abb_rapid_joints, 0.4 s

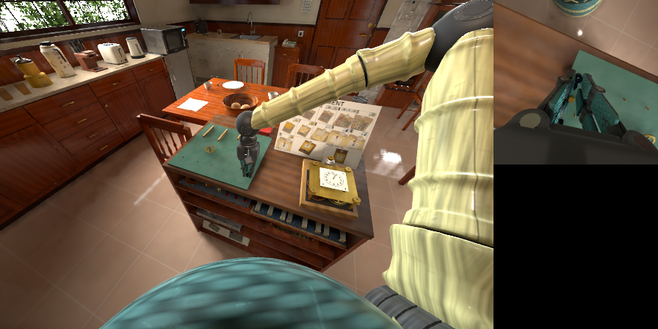R joints 125 30 49 120 -71 -58 97, 611 -72 73, -1 -1 -100, 39 92 -1, 13. Torso joints 605. Base. Camera 131 -9 605, 70 -8 -71, -11 -99 0
MoveAbsJ [125.1,29.8,48.6,120.0,-71.0,-58.4,96.6], vmax, fine, tool0;
g_MoveTo 13.1;
Set_torso [604.9];
Set_base [0.0,0.0,0.0];

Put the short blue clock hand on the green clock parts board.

MoveAbsJ [121.8,27.5,47.4,119.0,-74.3,-55.2,99.0], vmax, fine, tool0;
g_MoveTo 9.3;
Set_base [0.1,0.0,0.0];
